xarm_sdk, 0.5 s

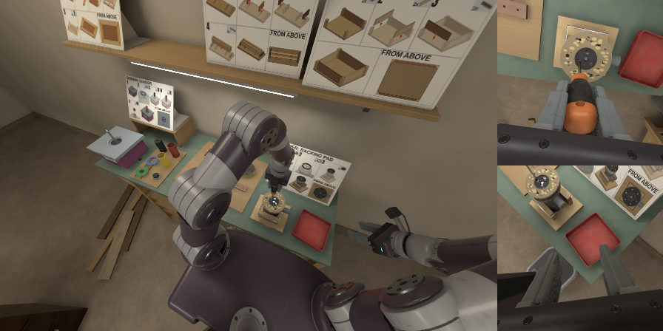R 324 -247 376, 33 47 -82, 81 -58 -1, 50. L 402 80 325, 1 0 -100, 0 -100 0, 33. Base. Camera 9 30 977, 55 25 -80, 42 -91 0
right.set_servo_cartesian([324.4, -246.8, 376.2, -179.4, -35.1, 54.2])
right.set_gripper_position(455)
left.set_servo_cartesian([401.7, 79.8, 324.6, -179.9, -0.5, -0.2])
left.set_gripper_position(297)
base.move(0.0, 0.0, 0.0)

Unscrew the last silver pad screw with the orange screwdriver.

right.set_servo_cartesian([324.6, -246.9, 376.1, -179.4, -35.1, 54.2])
left.set_servo_cartesian([402.3, 81.1, 323.7, -180.6, 0.1, 58.9])
left.set_gripper_position(3)
base.move(0.0, -0.2, 0.0)
